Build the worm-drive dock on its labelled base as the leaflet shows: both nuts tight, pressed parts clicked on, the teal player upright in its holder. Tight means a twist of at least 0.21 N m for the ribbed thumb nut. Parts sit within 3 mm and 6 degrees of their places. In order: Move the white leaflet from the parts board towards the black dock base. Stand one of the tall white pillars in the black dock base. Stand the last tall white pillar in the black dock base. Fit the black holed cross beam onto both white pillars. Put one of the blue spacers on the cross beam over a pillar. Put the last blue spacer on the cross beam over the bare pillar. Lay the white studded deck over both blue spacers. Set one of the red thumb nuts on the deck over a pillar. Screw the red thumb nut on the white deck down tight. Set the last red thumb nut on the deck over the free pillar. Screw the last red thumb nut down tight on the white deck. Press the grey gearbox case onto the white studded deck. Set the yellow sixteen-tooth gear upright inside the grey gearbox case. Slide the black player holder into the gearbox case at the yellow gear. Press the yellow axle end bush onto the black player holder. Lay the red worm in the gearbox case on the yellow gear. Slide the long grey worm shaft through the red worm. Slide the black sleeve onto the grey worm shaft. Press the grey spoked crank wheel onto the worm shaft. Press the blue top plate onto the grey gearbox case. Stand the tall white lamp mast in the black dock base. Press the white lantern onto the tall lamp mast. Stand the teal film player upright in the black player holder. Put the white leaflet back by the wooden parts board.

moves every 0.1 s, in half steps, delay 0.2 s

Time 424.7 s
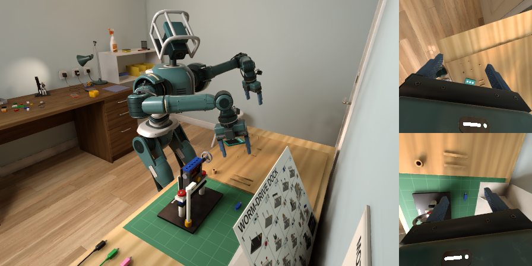C525 R540614454530595496594470483084e448571460 L584605590530594516547500412099e571558656

R529518606489446500500
R526520607489448500500
R524522608487448499500e543494512
R521522609487446499500
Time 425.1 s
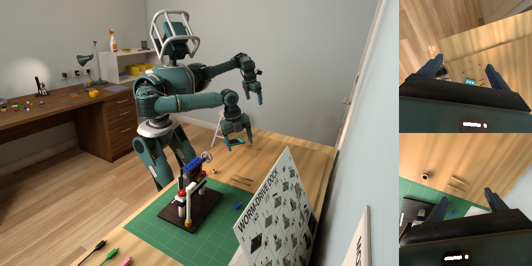C525 R547618477530595500592471525084e455571461 L584605590530594516547500412099e571558656

R517522607487446499500
R513524608488446497500
R510526609488444497500
R507528607488442497500
